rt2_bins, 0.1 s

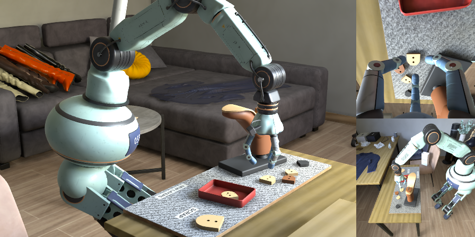R 487 -270 83, -1 0 -100, -50 86 0, 48, tips 0 -32 147, 28 16 146, -28 16 146. Base. Camera 446 -1724 636, -14 95 -28, 99 14 -1

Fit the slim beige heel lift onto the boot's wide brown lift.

0 131 131 124 127 129 129 169 128 128 128 128 128 128 128 128 128 128 128 128
